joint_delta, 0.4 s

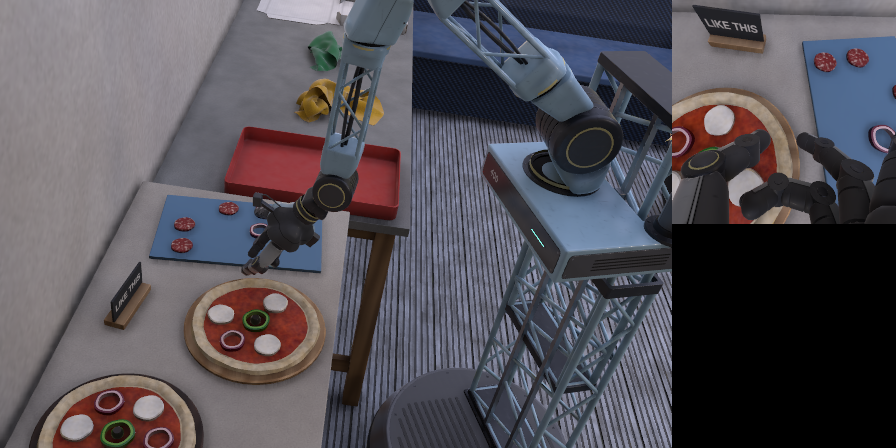R joints 9 47 3 129 19 -31 84, 668 -109 94, 52 -21 -83, -37 -93 0, 32, tips 0 -29 176, 30 128 154, 0 26 179, -30 -25 119. Torso joints 710. Camera 908 1061 1162, -26 -74 -62, -96 24 12

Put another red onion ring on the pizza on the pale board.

R613508503512417484512501t500500500i500501499m500500500r500500500
